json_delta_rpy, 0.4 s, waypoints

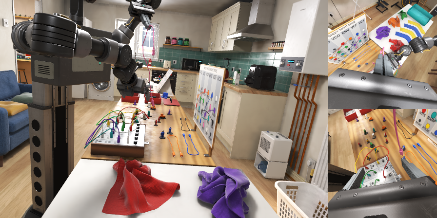R 400 10 1020, -17 75 -64, 98 22 0, 104. L 402 70 1337, 61 -35 -71, -50 -87 -1, 2. Base. Camera 908 -865 1215, -37 90 -23, 91 40 10

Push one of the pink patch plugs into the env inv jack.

{"right": {"position": {"x": 0.6, "y": 11.8, "z": -2.5}, "rotation": {"roll": 2.1, "pitch": 0.1, "yaw": -2.5}}, "left": {"position": {"x": -0.9, "y": 0.0, "z": 0.1}, "grip": 0.00}, "base": {"forward": 0.3, "left": 0.0, "turn_left": 0.0}}
